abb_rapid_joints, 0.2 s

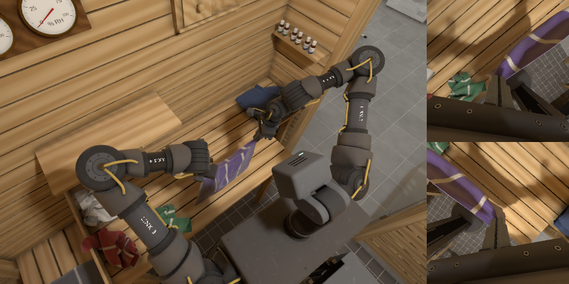R joints 128 42 -116 137 -59 11 -52, 418 -214 330, 14 21 -97, 83 -55 0, 2. L joints 122 17 -102 135 -62 6 -18, 395 66 331, 17 -19 -97, -74 -68 0, 3. Torso joints 805. Base. Camera 51 262 1189, 44 -30 -85, -54 -84 2
T_ROB_R: MoveAbsJ [128.5,42.0,-116.0,136.6,-58.6,11.0,-51.9], vmax, fine, tool0;
T_ROB_R: g_MoveTo 2.0;
T_ROB_L: MoveAbsJ [122.2,16.5,-102.1,134.5,-61.7,6.1,-17.5], vmax, fine, tool0;
T_ROB_L: g_MoveTo 2.6;
Set_torso [805.0];
Set_base [0.0,0.0,0.0];

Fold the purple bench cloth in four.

T_ROB_R: MoveAbsJ [125.6,42.5,-116.5,135.5,-57.7,7.5,-54.0], vmax, fine, tool0;
T_ROB_R: g_MoveTo 0.0;
T_ROB_L: MoveAbsJ [119.8,16.8,-103.4,134.3,-61.7,2.0,-18.6], vmax, fine, tool0;
T_ROB_L: g_MoveTo 0.9;
